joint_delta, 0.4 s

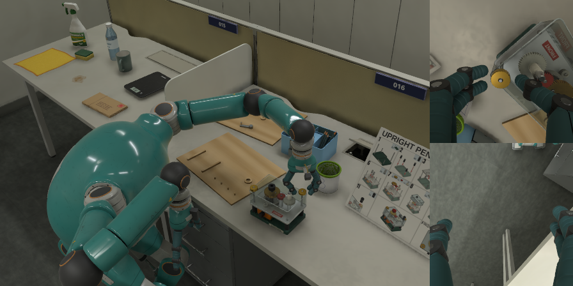R joints 136 101 -67 132 125 -102 -23, 343 -265 225, 0 0 -100, 0 100 0, 126, tips 0 -75 146, 12 74 147, -12 74 147. L joints 121 51 -67 79 -88 100 -106, 603 115 130, 4 1 -100, -95 -32 -4, 35, tips 0 27 145, 12 -25 146, -12 -26 146. Torso joints 318. Base. Camera 731 -1062 1196, -27 76 -59, 96 28 -7

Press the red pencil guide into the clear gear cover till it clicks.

L512499504492506513497499t500500500i500500500m500501500 B500500500
